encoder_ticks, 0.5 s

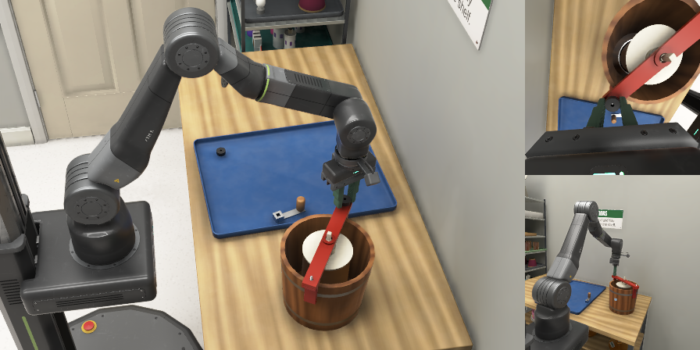R joints 1 40 72 0 68 68, 613 -72 1030, 0 0 -100, -93 -36 0, 26. Torso joints 492. Base. Camera 255 -1119 2204, 11 69 -71, 99 -15 1
2057,2502,2865,2048,2826,2824,26,492,0,0,2048

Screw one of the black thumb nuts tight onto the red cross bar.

2057,2504,2866,2050,2823,3143,0,492,0,0,2048
